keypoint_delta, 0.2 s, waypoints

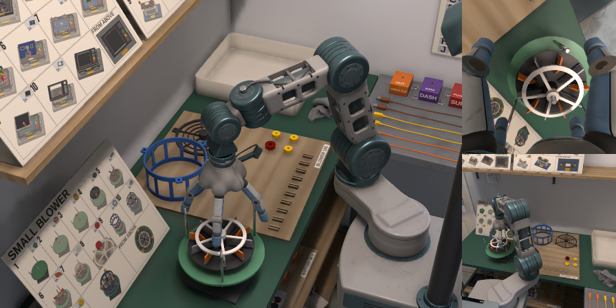R -41 1194 1213, 0 100 0, -18 0 -98, 160, tips 0 -93 158, 93 0 157, 0 93 158, -94 0 157. Base. Camera 2218, -1 64 77, 100 2 0

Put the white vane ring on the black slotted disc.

R501485504497500485504501517t500513500i487500500m500488500r513500501 B500500500
